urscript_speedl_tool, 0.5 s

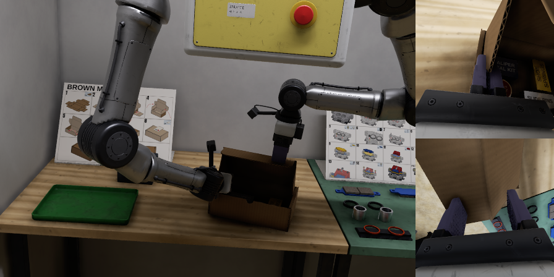R 233 450 1200, -6 99 8, 27 -6 96, 64. L 69 560 1242, 25 32 91, 97 -1 -26, 2. Base. Camera 664, 2 33 94, 100 -6 0

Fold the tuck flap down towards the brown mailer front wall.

speedl(in_tool([-0.002, 0.026, 0.072, 0.01, -0.13, -0.01]), a=5) # right
rq_move(129) # right
speedl(in_tool([0.000, 0.000, 0.000, 0.00, 0.00, 0.00]), a=5) # left
rq_move(246) # left
set_base([0.000, 0.000, 0.000])
